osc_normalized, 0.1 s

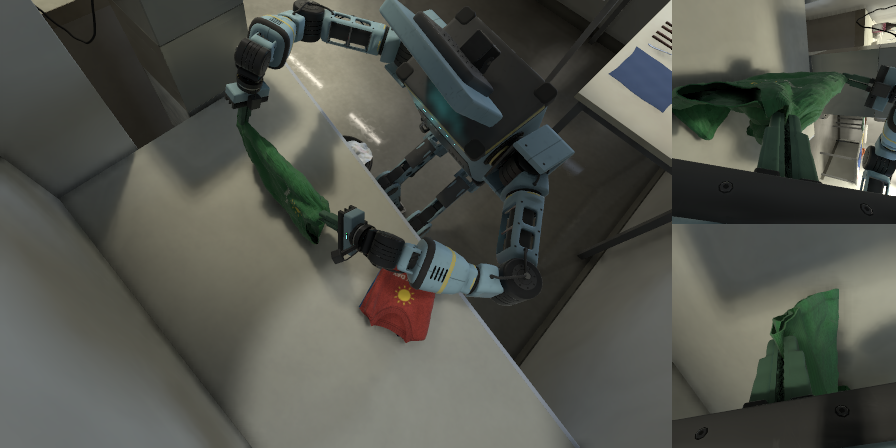R 634 -331 219, 30 2 -95, -95 -6 -30, 3. L 603 66 237, 23 -85 -47, -26 -52 81, 2. Base. Camera 855 373 1117, -28 -29 -92, -83 55 8

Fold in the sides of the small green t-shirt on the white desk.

[0.051, 0.004, -0.051, 0.000, 0.000, 0.000, 1.00, 0.052, 0.002, -0.053, 0.004, 0.005, 0.005, 0.98, 0.000, 0.000, 0.000]
